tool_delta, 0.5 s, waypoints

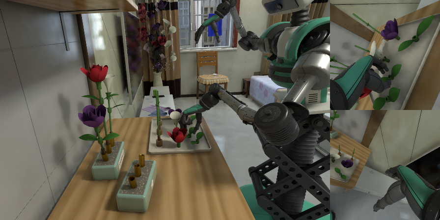R 235 57 1243, 0 100 0, -98 0 18, 96, tips 15 -12 123, 21 106 124, 4 106 125, -13 107 122, -28 104 102. L 96 432 895, -16 97 -19, 88 6 -47, 27, tips 15 -26 124, 24 -68 125, 6 -68 125, -10 -40 66, -22 -39 60. Base. Camera 472, -2 34 94, 100 4 0

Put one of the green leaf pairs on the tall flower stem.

R500500500 L505501522500500500501t500500500i500500500m500500500r500500500l501501500 B500500500
